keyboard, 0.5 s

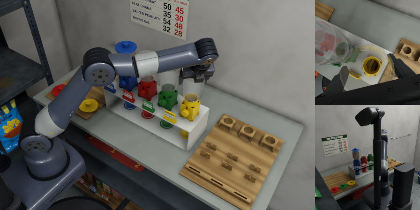R 142 733 907, -6 89 45, 99 0 14, 87. Base. Camera 1053, 0 69 72, 100 -1 0

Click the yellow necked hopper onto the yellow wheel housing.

> z21
